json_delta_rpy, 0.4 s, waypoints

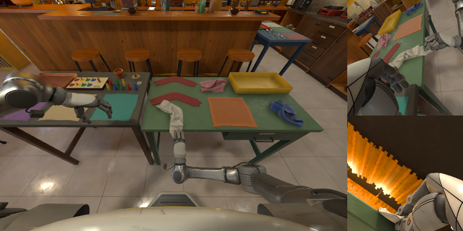R 506 -19 805, 98 0 -18, 18 0 98, 0, tips 17 40 136, 26 52 135, 7 53 135, -11 51 132. L 461 343 1000, 0 0 -100, -50 87 0, 69, tips 12 -8 134, 25 -94 135, 7 -93 135, -11 -94 131. Base. Head 0 50. Camera 131 2 1415, 64 0 -77, 0 -100 0

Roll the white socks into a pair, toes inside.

{"right": {"position": {"x": 0.5, "y": -0.1, "z": 4.1}, "rotation": {"roll": -0.1, "pitch": 3.8, "yaw": 0.0}, "thumb": {"thumb_x": 2.9, "thumb_y": 23.5, "thumb_z": -8.9}, "index": {"index_x": -4.1, "index_y": -10.0, "index_z": -4.3}, "middle": {"middle_x": -0.9, "middle_y": -6.0, "middle_z": -3.3}, "ring": {"ring_x": 0.0, "ring_y": 0.4, "ring_z": 0.0}}, "left": {"thumb": {"thumb_x": -0.2, "thumb_y": 0.4, "thumb_z": -0.1}, "index": {"index_x": 0.0, "index_y": -0.4, "index_z": 0.0}, "middle": {"middle_x": 0.0, "middle_y": 0.1, "middle_z": 0.0}, "ring": {"ring_x": 0.1, "ring_y": -0.4, "ring_z": -0.1}}, "base": {"forward": -0.1, "left": 0.0, "turn_left": 0.0}}
